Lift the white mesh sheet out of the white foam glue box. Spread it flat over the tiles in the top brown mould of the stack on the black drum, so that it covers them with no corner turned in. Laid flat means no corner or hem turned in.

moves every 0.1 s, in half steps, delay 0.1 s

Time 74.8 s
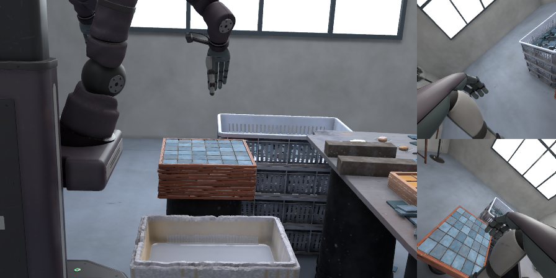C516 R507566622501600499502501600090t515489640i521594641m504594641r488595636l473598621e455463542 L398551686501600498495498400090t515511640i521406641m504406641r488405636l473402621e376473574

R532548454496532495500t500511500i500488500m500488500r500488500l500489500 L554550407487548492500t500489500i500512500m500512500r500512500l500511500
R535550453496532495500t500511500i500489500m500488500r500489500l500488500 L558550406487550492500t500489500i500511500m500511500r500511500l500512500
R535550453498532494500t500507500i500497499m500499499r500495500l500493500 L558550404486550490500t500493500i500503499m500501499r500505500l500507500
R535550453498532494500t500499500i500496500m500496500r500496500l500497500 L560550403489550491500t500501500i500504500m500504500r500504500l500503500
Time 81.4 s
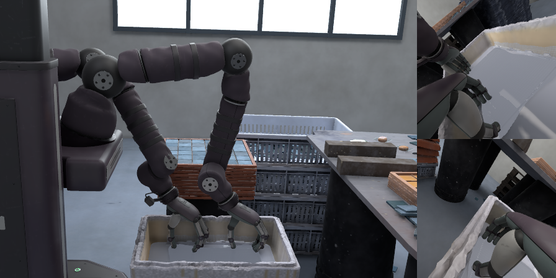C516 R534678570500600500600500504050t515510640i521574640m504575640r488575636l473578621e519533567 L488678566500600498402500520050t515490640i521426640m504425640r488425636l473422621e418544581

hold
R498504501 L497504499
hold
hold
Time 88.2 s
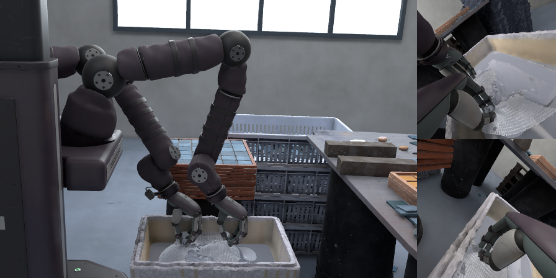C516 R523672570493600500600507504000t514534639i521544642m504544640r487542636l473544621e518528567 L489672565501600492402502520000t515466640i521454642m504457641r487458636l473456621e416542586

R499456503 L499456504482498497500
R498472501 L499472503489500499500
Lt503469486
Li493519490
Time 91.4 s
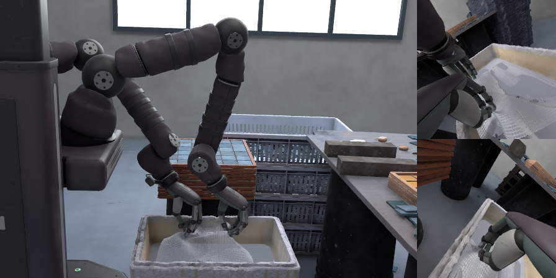C516 R523666570493600500600507504000t514534639i521544642m505544640r487542636l473544621e516520567 L489666565502599483402505519000t514455637i524456641m504459640r487458636l473456621e412538593

hold
hold
hold
R498486501 L498486501496500499500
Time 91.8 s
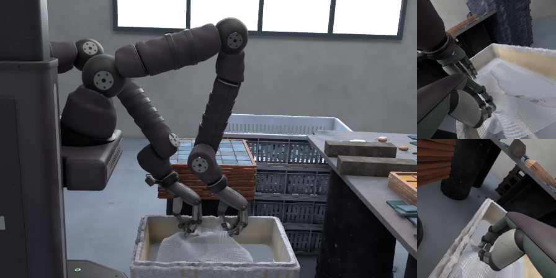C516 R523666570493600500600507504000t514534639i521544642m505544640r487542636l473544621e516520567 L489666565502599483402505519000t514455637i524456641m504459640r487458636l473456621e412538593

R499470503 L499470503489500499500
R498440507 L499442511482500497500
R500416513 L497418518478500497500
R500396525 L497398530e470432524
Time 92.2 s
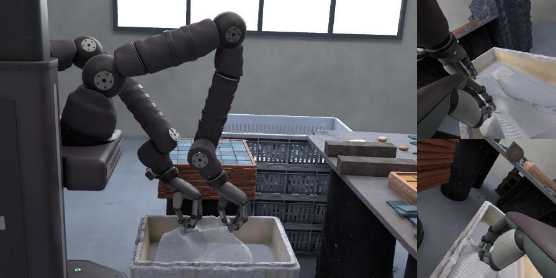C516 R523660571493600500600507504000t514534639i521544642m505544640r487542636l473544621e514516567 L489660566502597478402507518000t514455637i524456641m504459640r487458636l473456621e411537595

R500386540 L496386541e475410502
R498382553 L497380551503500501500e484394476
R497380562 L498378559511500503500
R496378566 L499378561516500503500
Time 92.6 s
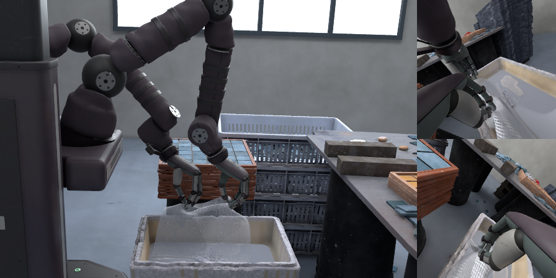C516 R523643577494600499600506504000t514534639i521544642m505544640r487542636l473544621e505498569 L489643572503596474402508518000t514455637i524456641m504459640r487458636l473456621e406525598

R495378569502500499500 L497378564520500502500
R496380573504500499500 L498380568521502502500
R495386577506500500500 L498384572525502500500
R496392585511498501500 L498390578531502499500
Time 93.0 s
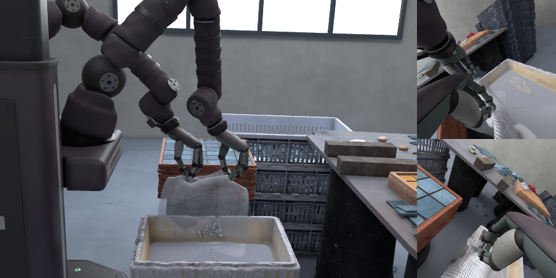C516 R522624588494600500600506504000t514534639i521544642m505544640r487542636l473544621e489481569 L488624583502599484402505519000t514455637i524456642m504459640r487458636l473456621e402507591

R496398592516498499500 L495396583537502497500
R496402594518500498500 L494402588541502495500
R497408595520500498500 L496408592542502495500
R496422600522500497500 L496424594542500495500
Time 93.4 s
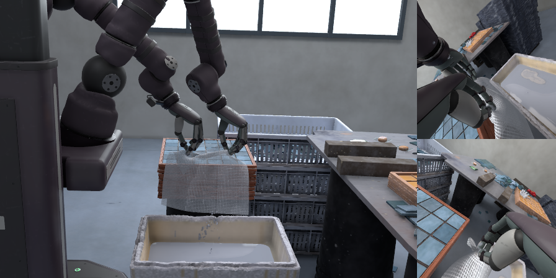C516 R522608602495600508600504505000t514534639i521544642m505544640r487542636l473544621e477472563 L488608597504600503402503521000t514455637i524455642m504459640r487458636l473456621e398494582

R497442604523500499500 L497444597540502494500
R499466608523500499500 L497468602538502494500i494520489
R499488609525500498500 L499490608536502493500
R497504610524500497500 L499504609533502492500
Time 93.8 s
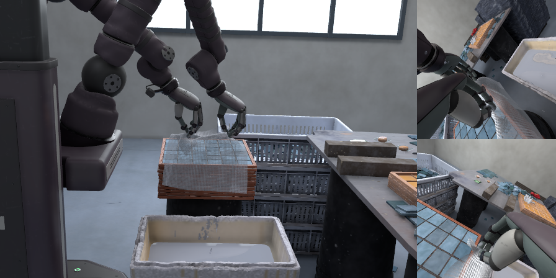C516 R522599619496598519600503505000t514534639i521544642m505544641r487542636l473544621e473469562 L488600614507597524403501522000t514454637i523454642m504458640r487458636l473456621e396489577

R498512612522500497500e545534549 L497514610531502492500
R497520610520502496500 L497522608527502493500
R496526606516502497500 L495530604522500495500
R495532602512500498500 L495534602515500495500
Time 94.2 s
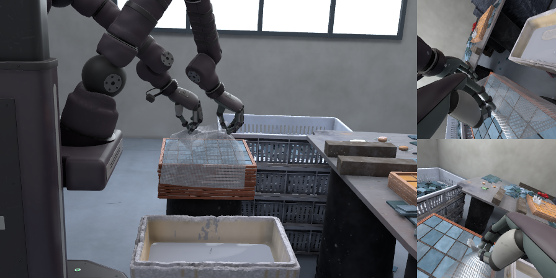C516 R522602637497595530600501505000t514534639i521544642m505544641r487542636l473544621e479474569 L488602632511591539403501524000t514454637i523454642m504458640r487458636l473456621e396493582

R494534600510500499500 L494538599511500496500
R494536599 L493538597510500497500
R495538596508500498500 L494540594510502497500
R494536592506500498500 L494540592508500498500
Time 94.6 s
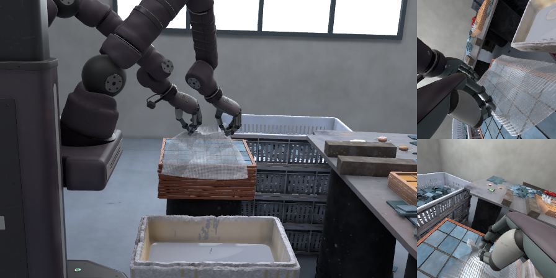C516 R521607654498594535600501505000t514534639i521544642m505544641r487542636l473544621e485482579 L487608649512589545403501524000t514454637i523454642m504458640r487458636l473456621e397500592

R494536588506500498500 L494538588508500498500
R494534582e525558553 L494534582
R494532573 L494532573501500497500
R495530563494500500500 L497530562493500498500e496562545
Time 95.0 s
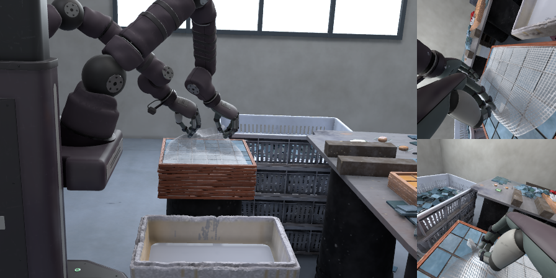C516 R520614668498593537600500505000t514534639i521544642m505544641r487542636l473544621e489490589 L486614663513587548403501524000t514454637i523454642m504458640r487458636l473456621e396509601

R495528552487500498500 L498528553487500498500
R498526540476500497500 L498528539476500497500
R498526528466500498500 L498526528465500496500
R498524520460500498500 L497524518458502494500
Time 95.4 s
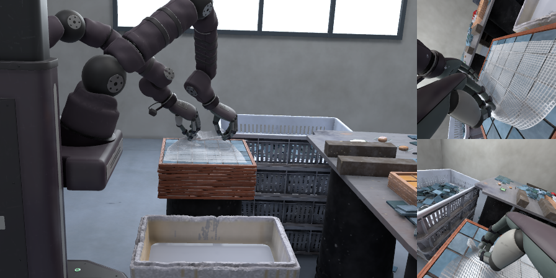C516 R520619676499596529600499505000t514534639i521544642m505544641r487542636l473544621e491498596 L486619670513591540403504524000t514454637i523454642m504458640r487458636l473456621e395518608

R496524514460500498500 L496522514456502495500
R497520509466500498500 L495518510463500495500
R497514505475500500500 L496512508472500496500
L497506503
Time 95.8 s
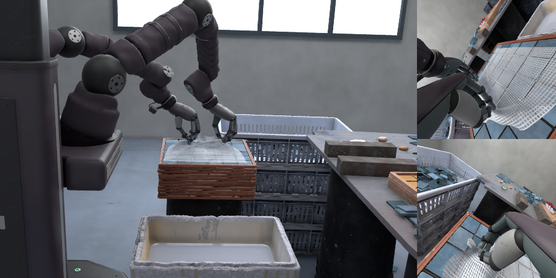C516 R520623677500600509600499505000t514534639i521544642m505544641r487542636l473544621e492505603 L486624672516597520403511522000t514454637i523454642m504458640r487458636l473456621e392530615

R497502499492500501500 L496502501491500499500
R497498499
hold
hold
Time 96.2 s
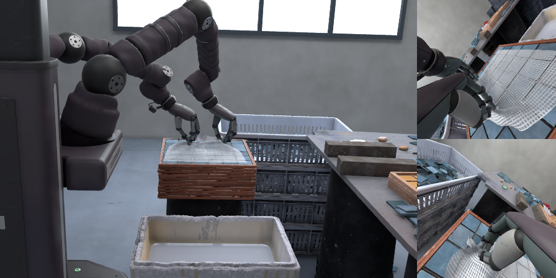C516 R520624677500600504600500505000t514534639i521544642m505544641r487542636l473544621e491507605 L486624672517598514403513522000t514454637i523454642m504458640r487458636l473456621e392535616

hold
hold
hold
R499496498
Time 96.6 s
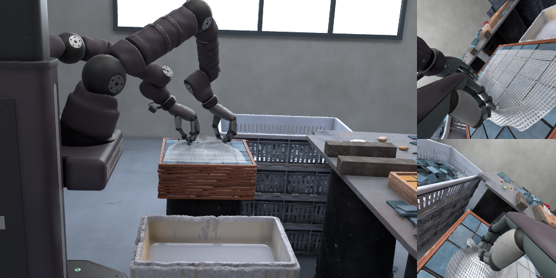C516 R520624677500600504600500505000t514534639i521544642m505544641r487542636l473544621e491507605 L486624672517598514403513522000t514454637i523454642m504458640r487458636l473456621e392535616

hold
hold
hold
R499498496 L496498495
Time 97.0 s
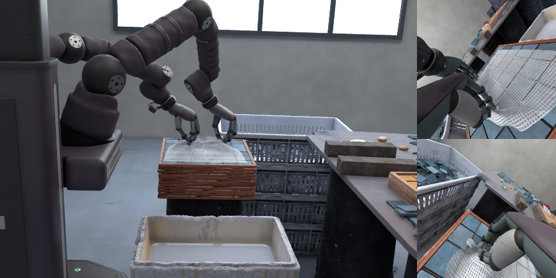C516 R520623677500600504600500505000t514534639i521544642m505544641r487542636l473544621e491507605 L486624672517598514403513522000t514454637i523454642m504458640r487458636l473456621e392535616

R502500493 L496498493501500502500
R505502490 L494500489
R508504487 L495500485
R508502485 L493500483
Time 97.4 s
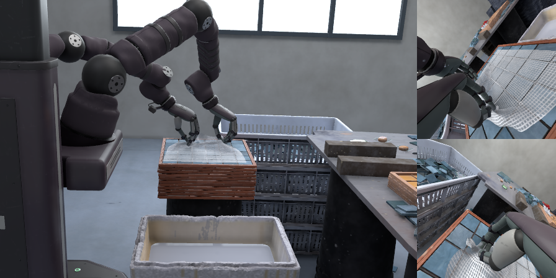C516 R520624676500600504600500505000t514534639i521544642m505544641r487542636l473544621e492507605 L486625671516598514403512522000t514454637i523454642m504458640r487458636l473456621e392534616

R510500484 L492498482
R508498485 L493498483
R506498487 L493498485
hold
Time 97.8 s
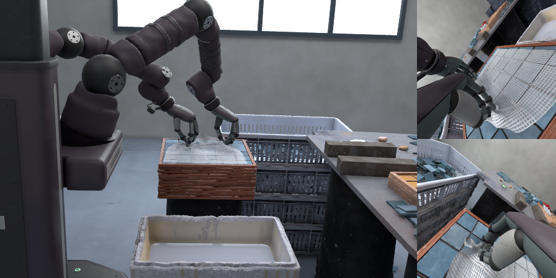C516 R522624674500600504600500505000t514534639i521544642m505544641r487542636l473544621e492507604 L485625669516598514403512522000t514454637i523454642m504458640r487458636l473456621e391531617

hold
hold
hold
R500500500 L497502499
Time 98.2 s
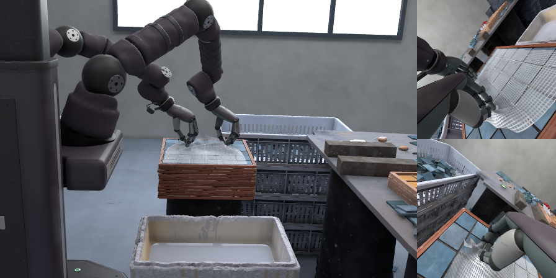C516 R522625674500600504600500505000t514534639i521544642m505544641r487542636l473544621e492506603 L484625668516598514403512522000t514454637i523454642m504458640r487458636l473456621e390530617

R500504500 L498504501
R501506502500502500500 L498506501
R501506502i497481490l500501500 L496508501t505478489i495520489m501508495l500499500
R501506502t503519492i499492494m499500497r499508501l499508501 L496508501501498504500t503491495i497509493m500499498r499492501l499492501
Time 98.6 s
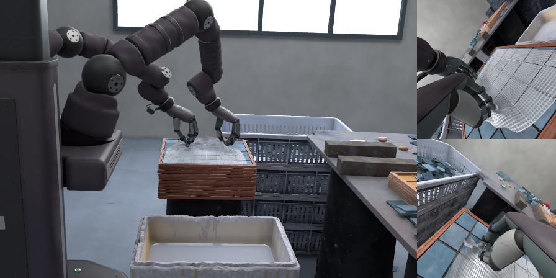C516 R522625674500600504600500504000t514534639i521544642m505544641r487542636l473544621e493507603 L485625668516598514403512522000t514454637i523454642m504458640r487458636l473456621e390531617

R502504499t501495499i500513499m499512499r499520501l499523501 L494508502502498508500t502516502i500488499m499485501r499480501l499477501
R502504499t501477500i500531501m499527501r498532502l499526500 L492508501503498510500t502530504i500474500m500473503r498468502l499474500
R504502499t501471501i499526500m500524501r500523500l501519499 L492504501503498510500t502536505i499478500m500471503r500477500l501481499
R504498499t500478501i499520499r501512498l501509499 L492502501502498508500t502536501i499479499m501482499r501488498l501491499
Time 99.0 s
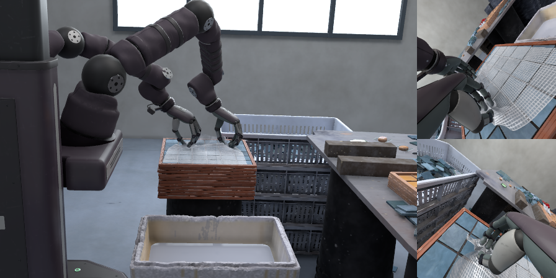C516 R523626674500600504600500504025t515522639i521563641m504563641r486568638l472568622e493508604 L484626669513598515403509521016t515469638i523438641m503439642r486432638l472432622e392531616

Rt500492500i499511498m500508499r502504498l501507499 L490504501t502531499i498490499m501490498r502496498l501493499
R504498499i500505499m500505500r501502499 L489504499502500506500t502524498i499495500
R504498499t500498500i500501500m500500501r500498500l499500500 L487504500t501514499i499501500m500499500r500502500l499500500
R504498499t500505500i500495500m500496500r500494500l500495500 L487504500501500504500t500488501i500509499m500506500r500506500l500505500
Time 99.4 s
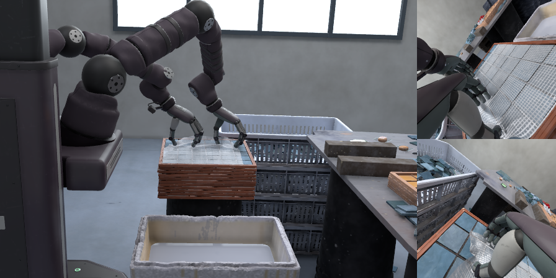C516 R524626674500600503600500504053t515508639i520578640m504574640r488575636l473577620e493508604 L483626669509598516402506520060t516499638i521424640m504424640r488425636l473423620e393530614

R504498499t500514499i500490499m500494499 L488504502t500470499i499515497m500510498
R504498499t501522497i500488498m500494498 L490504501t501464496i499515496m500510497
R506498498t501514498i500492499m500495499r500497500l500498500 L492504501501500502500t502472495i500511497m500507498r500502500l500502500
Rt499488501i501506502m500507501r500506500l500506500 L492500501t501491498i500505499m500505500r500505500l500505500
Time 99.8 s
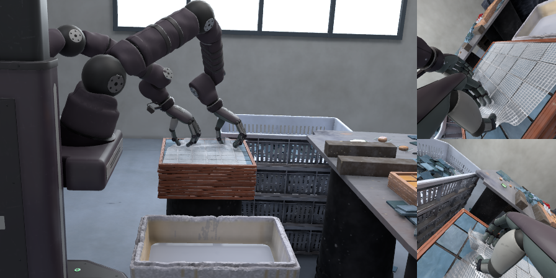C516 R524626674500600503600500504027t516524638i520567638m504567639r488569636l473572620e493508604 L481626669507598517402504520017t516469637i520440637m504435638r488431636l473428620e393530614

R504496499t499483502 L491498499t500500501i500505501m500508501r500512500l500512500
R504496499 L489496499t499509503i500501502m500506501r500512500l500512500
R504498499t500493500i500502500 L490498501t499512503i501499503m500505502r500510500l500510500
R504498499t500497500 L490498501i501499502m500503501r500507500l500507500
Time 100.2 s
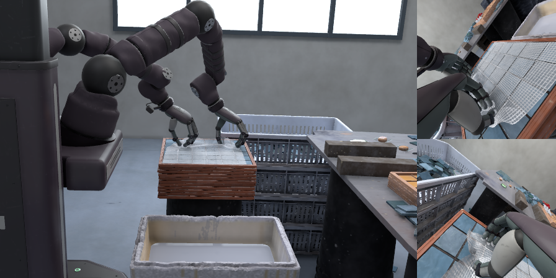C516 R525626674500600503600500504049t515510639i521574641m504574640r488575636l473578620e493508604 L480626669507598517402503520009t516468637i520445638m504443639r488443636l473440621e393529614

R504498499 L492498501501498502500t499506502m500502501
L492500501i500501501m500502500
Lr500502500l500502500
R500492500 L496494499r500502500l500502500
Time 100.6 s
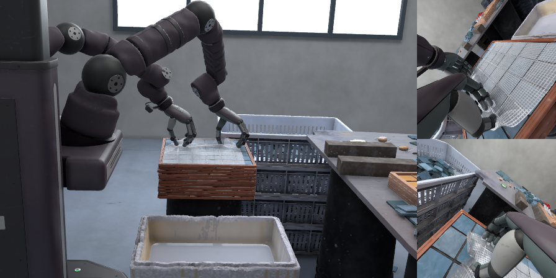C516 R526626674500600503600500504052t515508639i521574640m504575640r487575636l473578620e494508603 L479626670506598517402503520016t515475639i521443640m504445640r488448636l473446621e392528615

R500482500t500501500 L496488499i500502500m500501500r500502500l500502500
R498468501 L496472499
R497458503t500501500 L493458504498496501500m500501500r500501500l500501500
R495458510499500503500t500501500 L485456513495488504500t500503500i500493500m500491500r500488500l500489500
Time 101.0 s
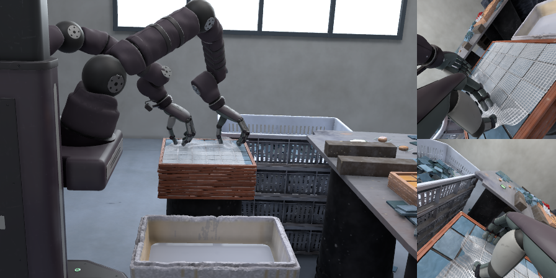C516 R526623675500600504600500504051t515509639i521574640m504575640r487575636l473578620e493507603 L479624670506598517402502519015t515476639i521445640m504446640r488451636l473448621e392527614

R494464521497500505500 L476464522490478507500t500514500i500481500m500482500r500474500l500475500
R490474528496500508500 L466472532485470511500t500514500i500481500m500482500r500477500
R488482535496500508500 L462480537483466512500m500488500l500486500
R486486536496498508500 L458484541481464512500r500496500
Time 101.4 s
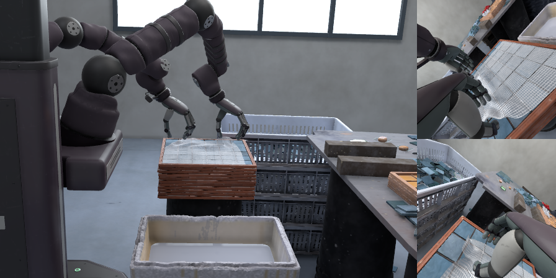C516 R525618678497600502600503504050t515509639i521574640m504575640r487575636l473578620e493506602 L475618674500599511400499508045t515488639i521427640m504429640r487427636l473425621e392524613

R488486535498498507500 L460486538483466512500
R490490528497500505500 L466488532487470511500l500499500
R492492521 L474490523490478507500
R495494512499500503500 L483494514
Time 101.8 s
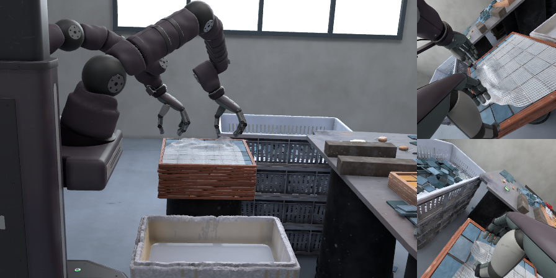C516 R523617683494600500600506504050t515509639i521574640m504575640r487575636l473578620e493509604 L468617679493600501401493490050t515490639i521425640m504426640r487425636l473423621e392525614

hold
R498496501
hold
hold
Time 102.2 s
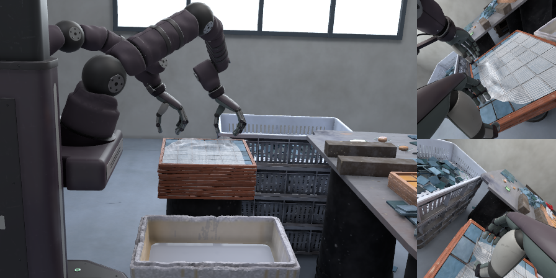C516 R523616684493600500600507504050t515509639i521574640m504575640r487575636l473578620e493510605 L467616680491600499401491487050t515490639i521425640m504426640r487425636l473422621e392526614

R496496499500496500500 L491496499
R492496501501490502500 L480494498500502500500
R485494505499478503500 L461490498499506498500
R479492507499468504500 L446486496499508498500
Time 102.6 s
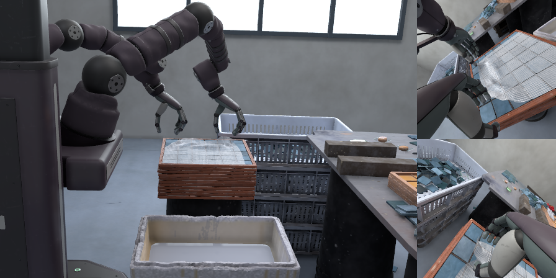C516 R522616685492600499599508507050t515509639i521574640m504575640r487575636l473578620e493509605 L466616680491600499401491487050t515490639i521425640m504426640r487425636l473422621e391525614

R474490510500458506500 L432484497501510496500
R470488512500454506500 L425482496501510496500e449448516
R466490511498452507500 L425482495501510496500
R462492512498452507500 L427486496499508496500
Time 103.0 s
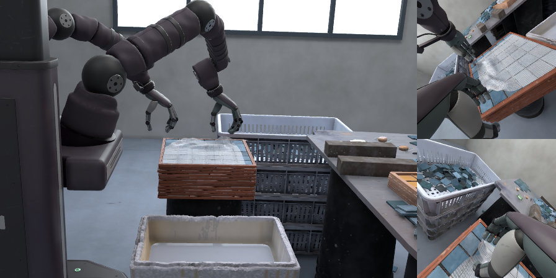C516 R518615686490599496595511529050t515509639i521574640m504575640r488575636l473578620e494508603 L456614680494600500401494492050t515490639i521425640m504426640r487425636l473422621e384517617

R457496511496452508500 L434490496
R452498513494452508500 L440494496499500498500
R450500514494452506500 L448496494499496498500
R446500515492454507500 L449498493499492498500
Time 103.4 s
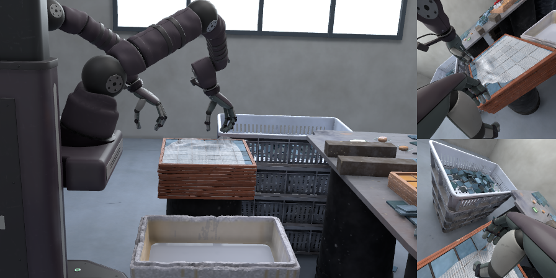C516 R512615688487599491584516552050t515509639i521574640m504575640r488575636l473578620e496508600 L446613679495600500400495494050t515490639i521425640m504426640r487425636l473422621e376511618

R444502516492454507500 L452498494501492497500
R444502514492454507500 L452498494501490497500
R444502514492452507500 L452500494499492498500
R444502514492452507500 L454500494499492498500
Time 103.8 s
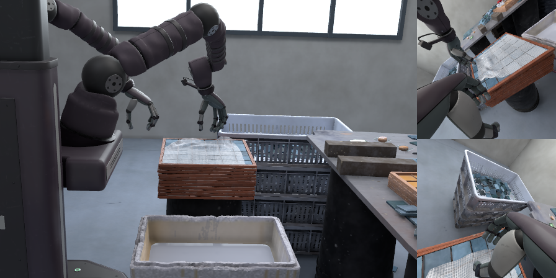C516 R503616690487598482567521571050t515509639i521574640m504575640r488575636l473578620e497510600 L438613679497600500401497490050t515490639i521425640m504426640r487425636l473422621e370506619

R442502514492452507500 L454500494499492498500
R442502514494452506500 L454500494501490497500
R442502514494452506500 L451498492501492497500
R442502514492454507500 L452498494501492497500
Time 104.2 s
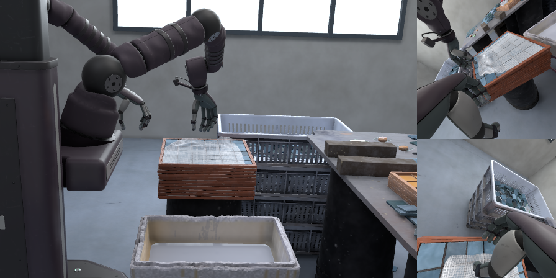C516 R494616692490596475545527585050t515509639i521574640m504575640r488575636l473578620e498514602 L431613678498600500401498485050t515490639i521425640m504426640r487425636l473422621e365502619

R444502514492454507500 L452498494499492498500
R445502513491456505500 L456500495499492498500
R455502510493464504500 L465500494499494498500
R467500508497474503500 L473500496
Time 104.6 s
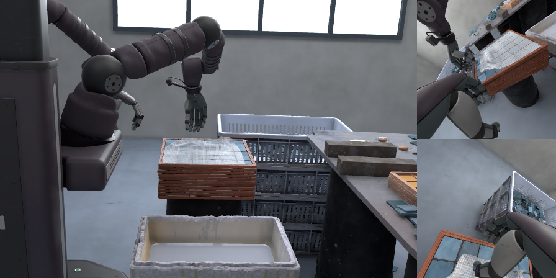C516 R486617694494595468522533592050t515509639i521574640m504575640r488575636l473578620e499519604 L424613677499600500402499481050t515490639i521425640m504426640r487425636l473422621e359499619

L484498497
R490498501 L491498497500498500500
hold
L497498499
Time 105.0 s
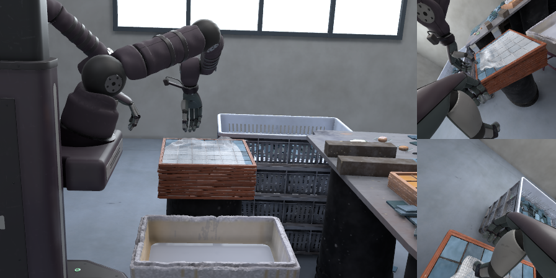C516 R483617695495594467514534593050t515509639i521574640m504575640r488575636l473578620e499522606 L422613677499600500402499479050t515490639i521425640m504426640r487425636l473422621e357498619

R497498499
hold
Ri500501500
Rt518510501i501514501m500505502r500501500
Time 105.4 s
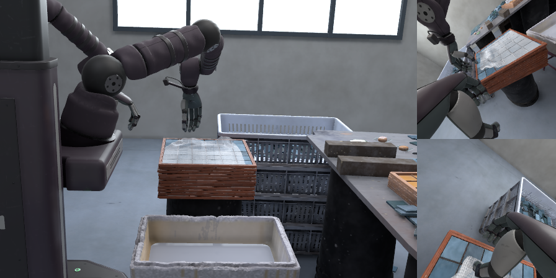C516 R482617695495594467514534593050t515509639i521574640m504575640r488575636l473578620e499522606 L422613677499600500402499479050t515490639i521425640m504426640r487425636l473422621e357498619

Rt547533494i502535500m500528506r499515503l499505500
Rt561560476i504564485m500561500r497543501l497515499
Rt543578456i504561476m500582478r495569486l492539491
Rt500580447i503540478m501557477r496562478l489545483
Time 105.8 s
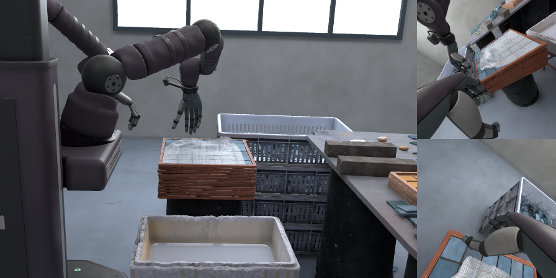C516 R482617695495594467514534593056t573553627i524626635m504621645r485606640l471588620e499522606 L422613677499600500402499479050t515490639i521425640m504426640r487425636l473422621e357498619

Rt484551464i501516488m501527483r498536480l490534482
Rt480523486i501509491m500510491r500513489l495515489
Rt493500503i496492506m500496503r500505495l498508492
Rt497483512i489455527m499450523r501476515l500495504
